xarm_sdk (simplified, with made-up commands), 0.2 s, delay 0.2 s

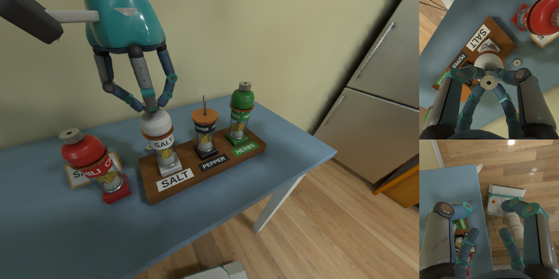R 296 -413 1124, -1 0 -100, -80 59 1, 49, tips 0 -31 123, 32 0 123, 0 32 123, -32 0 123. L 386 31 1023, 0 0 -100, -25 97 0, 21, tips 0 17 123, 17 0 122, 0 -17 123, -17 0 122. Base. Head -13 42. Camera 158 -18 1131, 73 -16 -67, -22 -98 0
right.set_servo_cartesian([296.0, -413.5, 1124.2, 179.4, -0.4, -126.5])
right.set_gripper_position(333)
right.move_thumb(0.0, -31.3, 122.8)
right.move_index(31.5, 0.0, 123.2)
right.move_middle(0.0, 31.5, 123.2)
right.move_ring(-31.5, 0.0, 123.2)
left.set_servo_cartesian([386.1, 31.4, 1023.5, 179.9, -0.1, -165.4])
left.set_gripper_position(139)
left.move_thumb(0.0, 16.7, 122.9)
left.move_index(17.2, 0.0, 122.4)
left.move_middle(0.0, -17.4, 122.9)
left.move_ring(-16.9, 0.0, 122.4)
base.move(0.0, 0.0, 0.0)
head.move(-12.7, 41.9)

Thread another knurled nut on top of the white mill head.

right.set_servo_cartesian([295.8, -413.4, 1124.3, 179.4, -0.4, -126.5])
right.set_gripper_position(335)
right.move_thumb(0.0, -31.4, 122.9)
right.move_index(31.8, 0.0, 123.3)
right.move_middle(0.0, 31.8, 123.3)
right.move_ring(-31.8, 0.0, 123.3)
left.set_servo_cartesian([385.8, 31.5, 1023.2, 179.8, -0.1, -148.2])
left.set_gripper_position(201)
left.move_thumb(0.0, 21.7, 122.9)
left.move_index(21.0, 0.0, 122.5)
left.move_middle(0.0, -21.3, 123.1)
left.move_ring(-21.2, 0.0, 122.6)
base.move(0.1, 0.0, 0.0)
head.move(-12.7, 41.8)
